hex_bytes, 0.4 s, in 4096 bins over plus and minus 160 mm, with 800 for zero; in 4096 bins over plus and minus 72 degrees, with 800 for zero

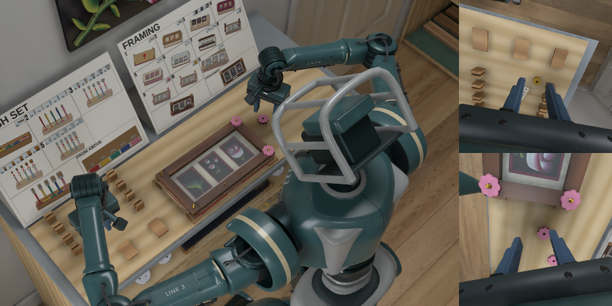R 152 1494 1136, 0 100 -1, -90 0 43, 46. L -270 1458 732, 0 100 1, -74 0 -67, 35. Base. Camera 1588, 3 83 55, 100 -3 0

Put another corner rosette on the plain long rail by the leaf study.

6D689FA227FE7F47F293E800800800800800800AE5800800800
